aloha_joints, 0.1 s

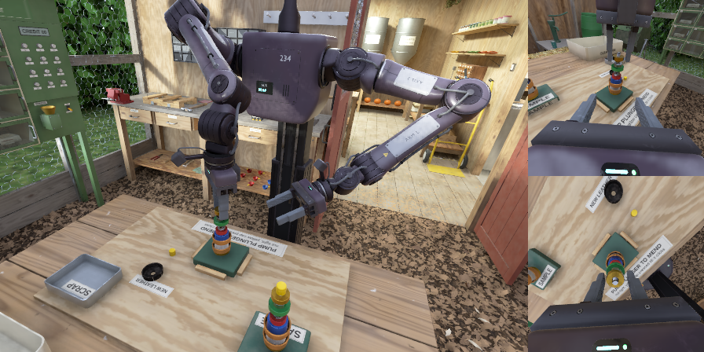R joints 113 -10 -131 74 -51 33 -145, 513 56 172, 0 -1 -100, -61 -79 1, 40. L joints 30 83 -89 125 24 4 51, 410 160 144, 67 -66 -33, -70 -71 1, 70. Torso joints 834. Base. Camera 948 387 540, -80 -40 -45, -47 88 5
[0.524, 1.446, -1.552, 2.182, 0.414, 0.067, 0.887, 0.64, 1.965, -0.180, -2.293, 1.286, -0.891, 0.583, -2.529, 0.36, 0.834, 0.000, 0.000, 0.000]

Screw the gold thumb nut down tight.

[0.524, 1.445, -1.551, 2.183, 0.414, 0.066, 0.887, 0.64, 2.006, -0.205, -2.353, 1.303, -0.807, 0.625, -2.769, 0.18, 0.834, 0.000, 0.000, 0.000]
